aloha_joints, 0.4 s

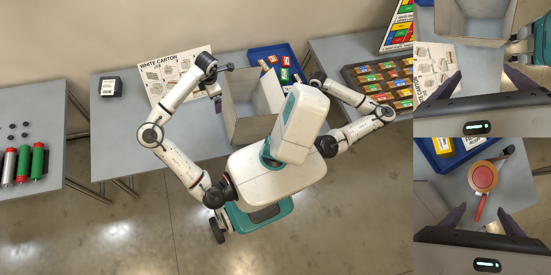R joints 112 90 -110 122 -89 90 79, 342 -403 137, 3 2 -100, -73 -68 -3, 95. L joints 121 28 -82 89 -63 101 -21, 430 79 397, 9 -15 -98, -100 -2 -9, 128. Torso joints 400. Base. Camera -105 342 1264, 38 -18 -91, -39 -92 1
[2.120, 0.488, -1.438, 1.559, -1.092, 1.766, -0.368, 1.00, 1.959, 1.565, -1.924, 2.132, -1.550, 1.570, 1.386, 0.74, 0.400, 0.000, 0.000, 0.000]

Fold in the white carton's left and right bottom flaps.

[2.128, 0.404, -1.420, 1.573, -1.075, 1.726, -0.277, 1.00, 2.078, 1.465, -1.705, 1.985, -1.272, 1.811, 0.990, 0.86, 0.400, 0.000, 0.000, 0.000]
